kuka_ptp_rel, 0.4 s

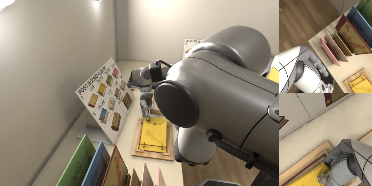R joints 52 48 -47 83 -90 94 -67, 573 -130 846, -32 78 -54, 6 -55 -83, 7, tips 16 37 135, 26 61 135, 7 59 136, -11 47 60. L joints 103 92 -87 110 -58 85 -50, 477 251 1125, 2 -76 -65, 2 -65 76, 10, tips 15 -31 134, 17 -69 135, 7 -47 80, -11 -43 71. Torso joints 649. Base. Camera 539 546 1411, 11 -85 -52, -99 -14 4

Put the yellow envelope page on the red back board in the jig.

R: PTP_REL {A1 3.35, A2 -0.26, A3 -2.93, A4 0.48, A5 -3.01, A6 3.29, A7 3.28}
R: GRIP(25.0)
R: SET_thumb({thumb_x -0.6, thumb_y -5.9, thumb_z -0.2})
R: SET_index({index_x -0.1, index_y 8.7, index_z -0.2})
R: SET_middle({middle_x 0.1, middle_y 12.5, middle_z -0.1})
R: SET_ring({ring_x 0.0, ring_y -2.9, ring_z 8.5})
L: PTP_REL {A1 0.04, A2 -0.01, A3 0.02, A4 0.05, A5 0.00, A6 0.01, A7 0.08}
L: GRIP(10.6)
